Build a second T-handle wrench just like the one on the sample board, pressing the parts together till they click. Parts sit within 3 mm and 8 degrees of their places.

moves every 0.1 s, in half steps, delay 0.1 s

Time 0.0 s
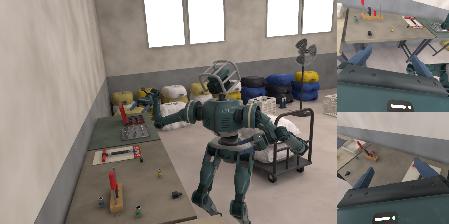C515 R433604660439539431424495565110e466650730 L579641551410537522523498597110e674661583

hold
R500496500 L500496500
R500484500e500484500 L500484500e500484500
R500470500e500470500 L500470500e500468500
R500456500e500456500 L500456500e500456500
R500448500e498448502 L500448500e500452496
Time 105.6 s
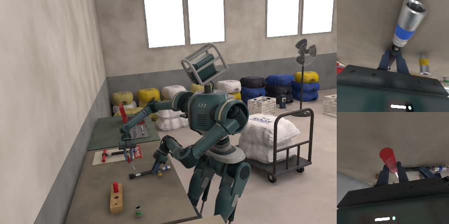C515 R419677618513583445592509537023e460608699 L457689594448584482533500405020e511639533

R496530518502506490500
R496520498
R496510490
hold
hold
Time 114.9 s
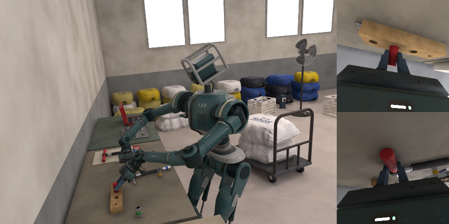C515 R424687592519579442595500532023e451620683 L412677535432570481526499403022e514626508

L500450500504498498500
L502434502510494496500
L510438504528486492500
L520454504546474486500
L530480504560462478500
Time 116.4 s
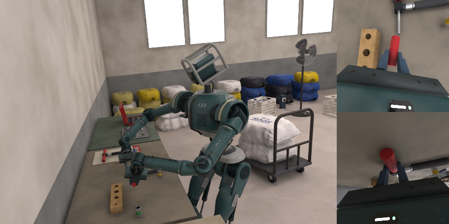C515 R424687592519579442595500532023e452620683 L438677542474582551596521516022e525637503

L510552516536478474500
L502544512520488486500
L500534508
L498522502
L498514500
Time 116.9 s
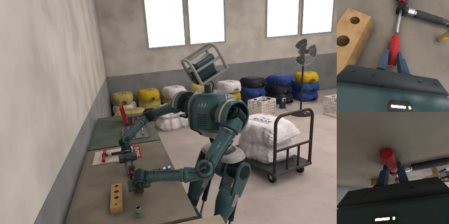C515 R424687592519579442595500532023e452620683 L440688545477572565594500533022e527644508

Le498496496
hold
hold
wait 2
L500504502
L498504506
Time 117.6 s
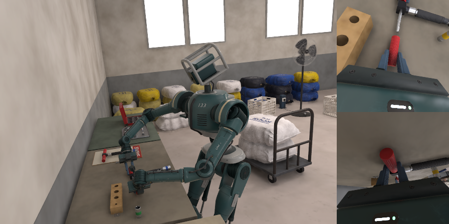C515 R424687592519579442595500532023e452620683 L440689545477572566594500533022e527644508

L496504514
L494504518500498500500
L494504520
L494504520
L492504520
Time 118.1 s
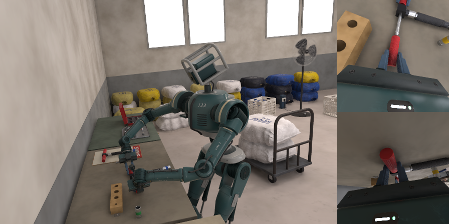C515 R424687592519579442595500532023e452620683 L439689549476572565594500534022e527644509

L494504516
L494504512
L496504508
L498504504
hold
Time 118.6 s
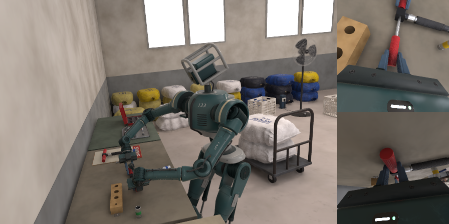C515 R424687592519579442595500532023e452620683 L438689552476572565594500534022e525644511

hold
L498502506
L494502512
R500506500 L488500526
R500504500 L484500536
R500502500 L482500546
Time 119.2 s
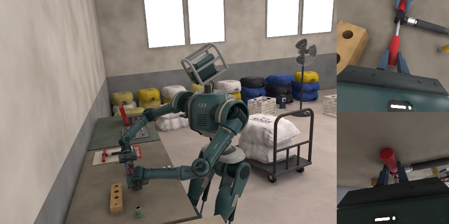C515 R423687592519580442595500532023e451620683 L436689556477572565594500534022e524644513

L480500554
R502500496 L480500552
R502500496 L484500538500500500500
R504500492 L488500528
R506500488 L492500522
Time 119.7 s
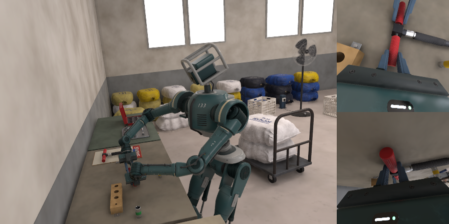C515 R424687592519580443595500532023e451620683 L432689567477572565594500533023e519644520

R508500482 L492500520
R510500476 L490500526
R512500472 L488500530
R514500468 L488500536
R516500464 L486500538
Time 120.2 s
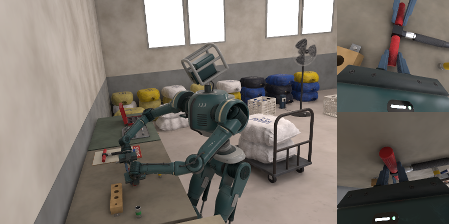C515 R423687592518581444595500531023e451620683 L432689568478573565595499532023e518643521

hold
hold
L488500540
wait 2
R516500466 L488498536
R516500470 L490498532
R512500478 L492498526
R510500486 L496498518
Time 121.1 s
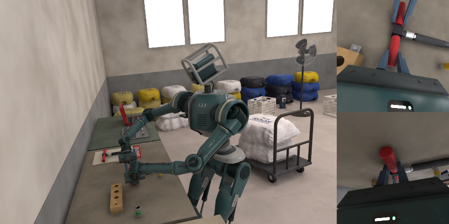C515 R423687592517582445595500531023e451620683 L432689568479574564595499533023e517642521

R506500492 L498498510
R504500500 L500498502
R502500502 L502498498
R500500506 L502498496
L502500494
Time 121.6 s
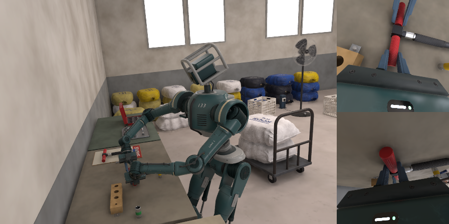C515 R423687592518581444595501532023e451620683 L432689568478573565594500533023e518643521

hold
L500500492
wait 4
R500500504 L500500496
R500502502 L500500498
R502502498 L498502498
R502502496 L498502500
R504502496
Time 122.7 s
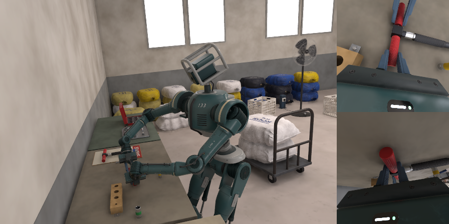C515 R423687592519580443595500532023e451620683 L432689568478573565595500533023e518643521

R504504494498500498523 L498502498502498500523
hold
L500502500
hold
hold
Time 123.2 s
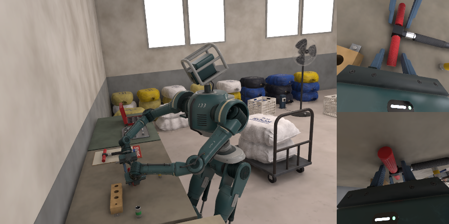C515 R424688591519580443595500532046e451621683 L432689568477572565594500533046e518644521

hold
R498500502 L500500500
R498494506 L502496496
R496486510 L504488488
R494470518 L508476480e508494474
R490456524 L510462472
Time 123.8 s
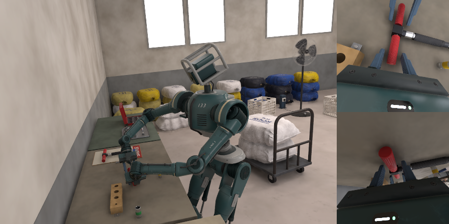C515 R424686592519580443595500532046e452620684 L432687566477572566594500533046e519644520

R488438530 L512444466
R488424530e506460528 L514430464
R492422526e506460526 L512426470
R494430518 L510432478
R496450512500500500500 L506448486
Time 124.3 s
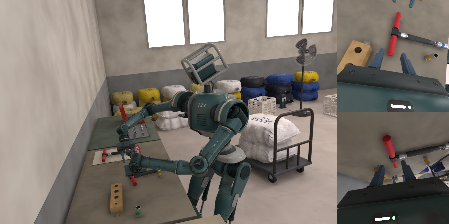C515 R421668600519580443595500532046e453612691 L435671558477572565594500534046e522641511

R496470508 L504468490
R498486502 L502484496
hold
R500500500
hold
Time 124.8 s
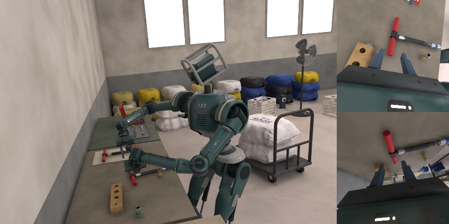C515 R421663601519580443595500532046e454609692 L436665556477572565594500534046e522638508

hold
hold
hold
hold
hold
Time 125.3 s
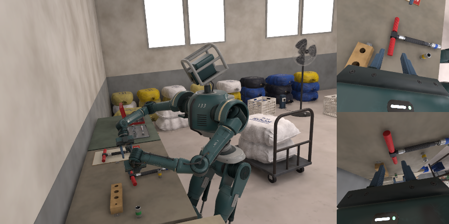C515 R421663601519580443595500532046e454609692 L436665556477572566594500534046e522638508

done
